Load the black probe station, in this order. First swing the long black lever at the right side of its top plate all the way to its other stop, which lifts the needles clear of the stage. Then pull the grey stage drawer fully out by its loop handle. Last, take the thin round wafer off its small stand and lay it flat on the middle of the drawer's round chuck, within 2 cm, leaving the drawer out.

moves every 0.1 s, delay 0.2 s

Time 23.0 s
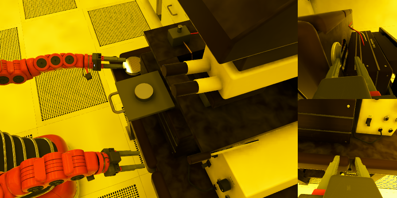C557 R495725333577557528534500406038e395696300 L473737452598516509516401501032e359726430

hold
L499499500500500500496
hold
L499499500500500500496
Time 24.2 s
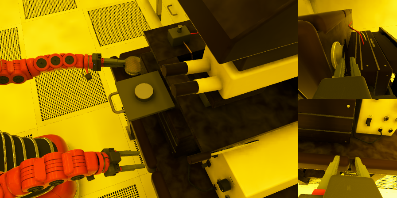C557 R495725333577557528534500406038e395696300 L473737452598516509516401501008e359726430

hold
hold
L498497500
L497496500
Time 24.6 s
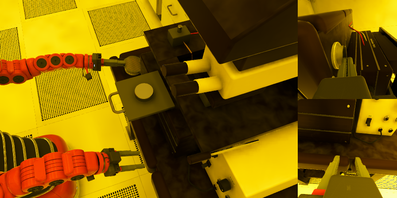C557 R495725333577557528534500406038e395696300 L473737452598516509516401501001e359726430

L493494499
L490493499
L485491498
L481488499
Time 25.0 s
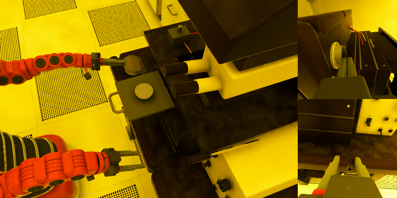C557 R495725333577557528534500406038e395696300 L473736452598516509516401501001e358726429

L478486499e485498488
L478487498
L482489498
L487491499
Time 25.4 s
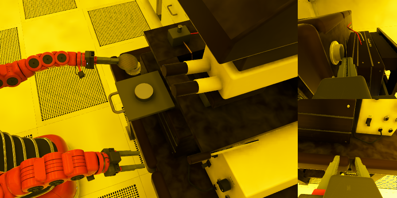C557 R495725333577557528534500406038e395696300 L465732452598517509517401502001e354725425

hold
L497497500
L499498500
hold
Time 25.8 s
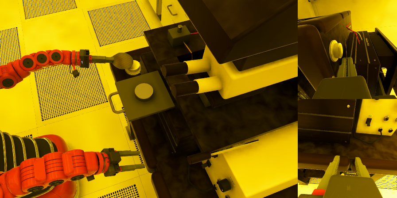C557 R495725333577557528534500406038e395696300 L461730451598516509516401501001e350724422

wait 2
L499493500
L500486500500501499500
L500474500500502499500
L500463500500503499500
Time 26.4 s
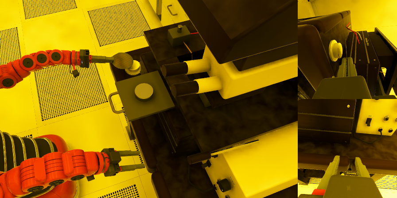C557 R495725333577557528534500406038e395696300 L461729451598516509516401501001e350724422

L500451500500504499500e518483497
L501444499500506499500e522479500
L502442496500507499500e524479505
L504444491499508499500e520482516
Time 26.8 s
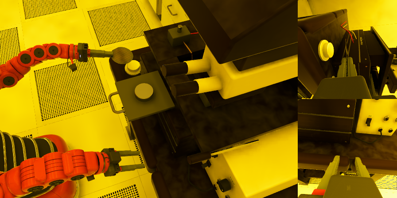C557 R495725333577557528534500406038e395696300 L461718451599515506515401501001e353720421

L507451480499510498500e517486520
L511458469499512498500e515489521
L514469457500514498500
L517476448500515498500
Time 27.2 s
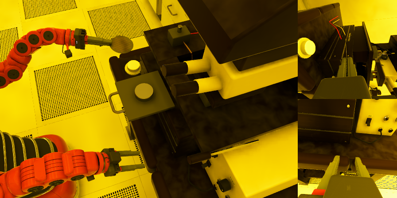C557 R495725333577557528534500406038e395696300 L463698448599515497515401500001e361713424

L519481443499516497500e522493495
L520485441499516497500e524494491
L522488441499516497500e526494491
L523489441499516497500e527494492
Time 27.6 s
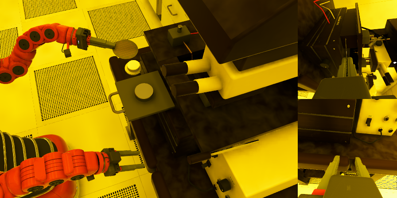C557 R495725333577557528534500406038e395696300 L469689431597512480512401498001e367710427

L523493443499515498500e527494492
L523496445499514498500e527494491
L521498450500511498500e524495489
L518502455500508499500e519496487
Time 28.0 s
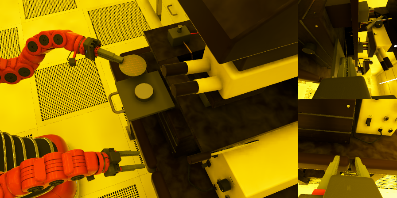C557 R495725333577557528534500406038e395696300 L478686409592509462509400497001e377708424

L513504466500505499500e512498488
L509507475
L504509486
L502508492
